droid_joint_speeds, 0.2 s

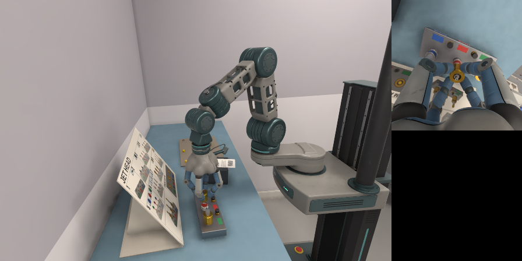R joints 6 -37 6 123 0 51 -42, 492 141 102, 1 0 -100, 30 95 0, 24, tips 0 -21 157, 22 0 157, 0 22 157, -21 0 157. Torso joints 594. Base. Camera 521 764 568, -2 -94 -35, -100 5 -6

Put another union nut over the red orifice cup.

[0.00, 0.00, 0.07, 0.04, 0.00, -0.11, 0.00, 0.94, 0.000, 0.000, 0.000, 0.000, 0.000, 0.000, 0.000, 0.000, 0.000, 0.000, 0.000, 0.000, 0.000, 0.000, 0.000, 0.00]
